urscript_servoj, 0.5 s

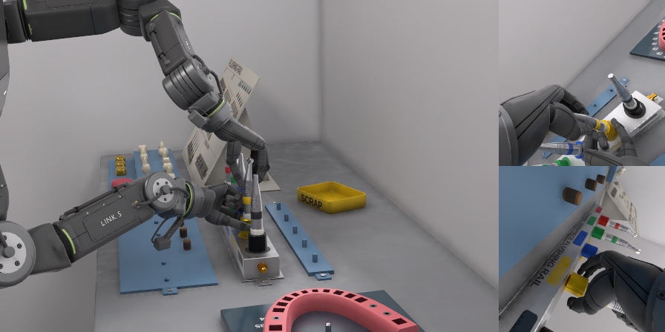R joints 8 21 -36 107 -1 -31 -51, 542 -68 58, 89 -20 -41, 22 98 0, 40, tips 13 13 104, 20 66 105, 5 66 105, -7 34 50, -18 33 46. L joints 98 4 -116 89 58 -64 98, 541 -69 134, -1 1 -100, -100 4 1, 9, tips 14 -27 104, 17 -50 106, 4 -48 105, -11 -43 102, -24 -45 92. Torso joints 810. Base. Camera 329 -1433 514, 15 96 -25, 99 -16 -3
servoj([0.1384, 0.3693, -0.6205, 1.8619, -0.0134, -0.5464, -0.8899]) # right
rq_move(127) # right
set_thumb([0.013, 0.013, 0.104]) # right
set_index([0.020, 0.066, 0.105]) # right
set_middle([0.005, 0.066, 0.105]) # right
set_ring([-0.007, 0.034, 0.050]) # right
set_little([-0.018, 0.033, 0.046]) # right
servoj([1.7051, 0.0627, -2.0286, 1.5591, 1.0101, -1.1239, 1.7081]) # left
rq_move(227) # left
set_thumb([0.014, -0.027, 0.104]) # left
set_index([0.017, -0.050, 0.106]) # left
set_middle([0.004, -0.048, 0.105]) # left
set_ring([-0.011, -0.043, 0.102]) # left
set_little([-0.024, -0.045, 0.092]) # left
set_torso([0.810])
set_base([0.000, 0.000, 0.0000])

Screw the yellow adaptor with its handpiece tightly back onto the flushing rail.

servoj([0.4125, 0.6755, -0.9352, 1.8081, 0.4199, -0.2957, -0.9867]) # right
set_thumb([0.013, 0.013, 0.105]) # right
set_index([0.020, 0.067, 0.105]) # right
set_middle([0.006, 0.066, 0.105]) # right
set_ring([-0.008, 0.034, 0.054]) # right
set_little([-0.018, 0.033, 0.048]) # right
servoj([1.6472, 0.2574, -1.9749, 1.4757, 1.5863, -0.5598, 0.1448]) # left
rq_move(255) # left
set_thumb([0.015, -0.046, 0.097]) # left
set_index([0.017, -0.038, 0.100]) # left
set_middle([0.004, -0.042, 0.102]) # left
set_ring([-0.011, -0.044, 0.102]) # left
set_little([-0.023, -0.046, 0.092]) # left
set_base([0.000, 0.000, 0.0002])
